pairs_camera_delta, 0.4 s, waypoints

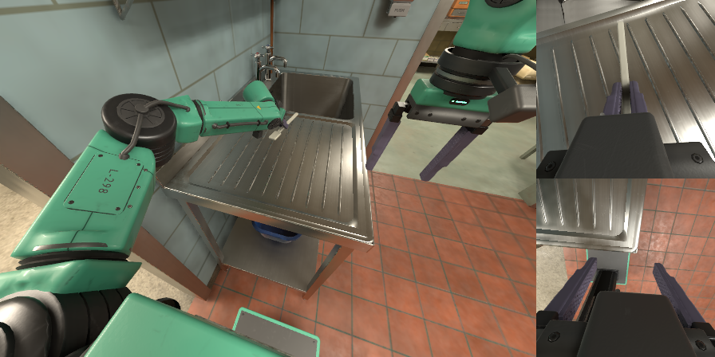R 233 -19 319, 0 68 73, 96 22 -20, 80. L 59 -207 691, 37 4 93, 85 38 -36, 11. Camera 1324, 0 -68 -74

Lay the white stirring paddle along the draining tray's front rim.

R: position x=+0 y=+0 z=+0 rotation rx=+0.1 ry=+0.0 rz=+0.0 | L: position x=+81 y=+44 z=-47 rotation rx=+0.1 ry=-4.4 rz=-4.8 grip=-11
